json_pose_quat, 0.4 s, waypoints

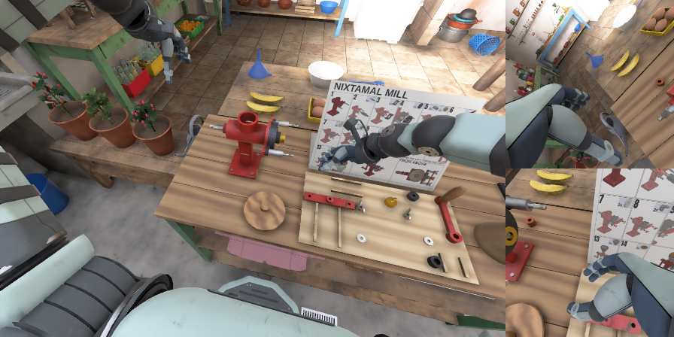R 504 -105 140, -27 66 -71, 84 -21 -51, 45, tips 13 10 104, 20 68 105, 6 68 105, -8 34 55. L 556 306 346, 0 0 -100, -100 0 0, 81, tips 13 10 103, 18 -89 104, 3 -89 105, -11 -90 102. Base. Camera 125 17 606, 56 13 -82, 23 -97 0
{"right": {"position": [0.504, -0.105, 0.140], "rotation": [0.377, -0.773, -0.505, -0.072], "gripper": 0.045, "thumb": [0.013, 0.010, 0.104], "index": [0.020, 0.068, 0.105], "middle": [0.006, 0.068, 0.105], "ring": [-0.008, 0.034, 0.055]}, "left": {"position": [0.556, 0.306, 0.346], "rotation": [0.001, 0.706, -0.708, 0.001], "gripper": 0.081, "thumb": [0.013, 0.010, 0.103], "index": [0.018, -0.089, 0.104], "middle": [0.003, -0.089, 0.105], "ring": [-0.011, -0.090, 0.102]}, "base": [0.000, 0.000, 0.000]}

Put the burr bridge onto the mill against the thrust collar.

{"right": {"position": [0.474, -0.136, 0.121], "rotation": [0.162, -0.757, -0.632, -0.032], "middle": [0.005, 0.068, 0.105]}}
